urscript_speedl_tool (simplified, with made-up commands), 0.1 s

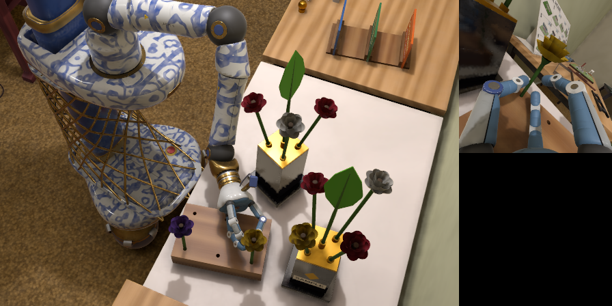R 38 1126 468, 27 7 -96, -96 -2 -27, 26, tips 0 -21 147, 18 10 147, -18 10 146. Base. Camera 1239, 0 84 54, 100 0 0

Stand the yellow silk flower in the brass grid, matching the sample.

speedl(in_tool([0.008, -0.007, 0.064, -0.01, 0.07, -0.07]), a=5)
rq_move(208)
set_thumb([0.000, 0.000, 0.000])
set_index([0.000, 0.000, 0.000])
set_middle([0.000, 0.000, 0.000])
set_base([0.000, 0.000, 0.00])
